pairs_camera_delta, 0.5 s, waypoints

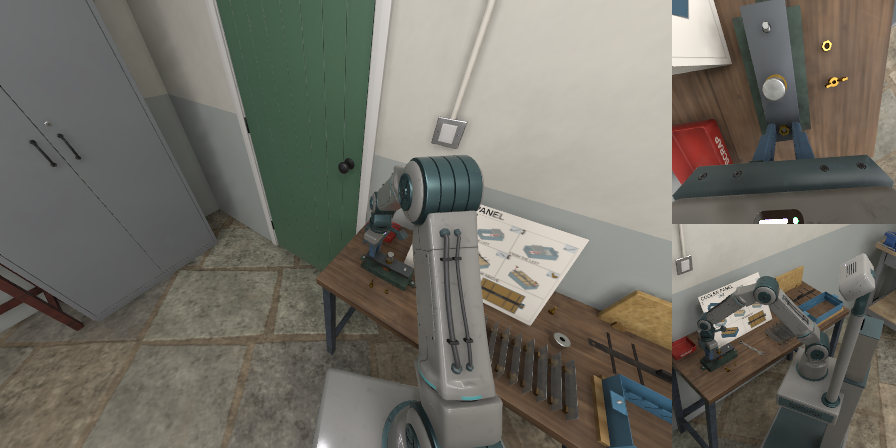R 144 101 837, -1 74 67, -64 52 -57, 22. Base. Camera 711, 0 -74 -67

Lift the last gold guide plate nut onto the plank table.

position x=+0 y=+0 z=+0 rotation rx=-0.1 ry=+12.3 rz=+10.7 grip=-22
